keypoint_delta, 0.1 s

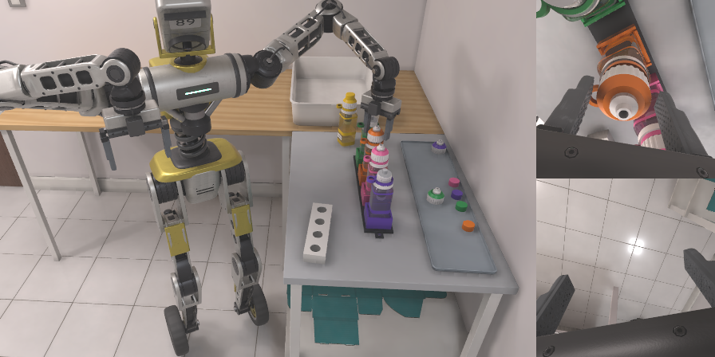R -292 538 843, 0 100 0, 92 0 40, 110. L 328 710 1239, 0 100 0, 72 0 -69, 62. Base. Camera 903, -1 58 81, 100 2 0

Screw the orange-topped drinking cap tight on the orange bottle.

R500500500 L500500500518500528482500472 B500500500
